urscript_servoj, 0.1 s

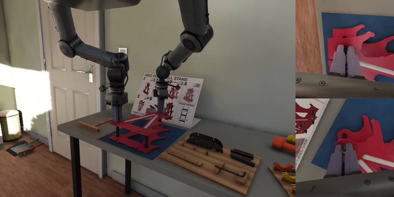R joints 47 2 -73 50 -68 -40 -10, 461 -4 96, 0 0 -100, -72 -69 0, 8. L joints 30 28 -85 105 -73 -57 57, 210 86 97, 1 0 -100, 99 -13 1, 8. Torso joints 652. Base. Camera -415 -477 400, 82 52 -24, 54 -84 4
servoj([0.8217, 0.0357, -1.2739, 0.8737, -1.1846, -0.6991, -0.1819]) # right
rq_move(232) # right
servoj([0.5150, 0.4938, -1.4768, 1.8242, -1.2744, -0.9915, 0.9904]) # left
rq_move(235) # left
set_torso([0.652])
set_base([0.000, 0.000, 0.0000])

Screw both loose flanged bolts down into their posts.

servoj([0.7595, 0.0349, -1.1410, 0.8795, -1.1867, -0.8111, 0.1935]) # right
rq_move(254) # right
servoj([0.5934, 0.4832, -1.5773, 1.8272, -1.2445, -0.9404, 0.5948]) # left
rq_move(254) # left
